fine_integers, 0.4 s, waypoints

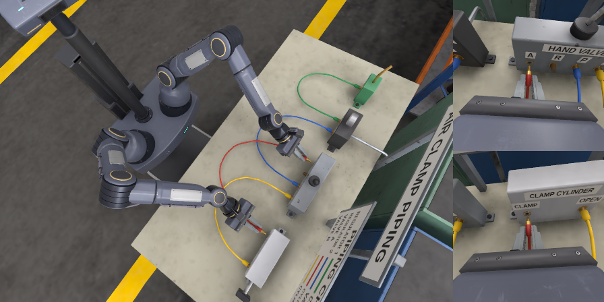R 708 -124 58, 78 0 -62, 0 -100 0, 12. L 708 217 59, 75 1 -66, 0 -100 0, 12. Base. Camera 715 -163 1062, -27 21 -94, 81 58 -10
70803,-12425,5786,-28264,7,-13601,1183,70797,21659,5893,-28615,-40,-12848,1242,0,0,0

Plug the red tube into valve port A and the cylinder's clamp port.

72190,-12290,5770,-28341,27,-13566,0,72263,21703,5876,-28610,-19,-12843,0,-14,6,0
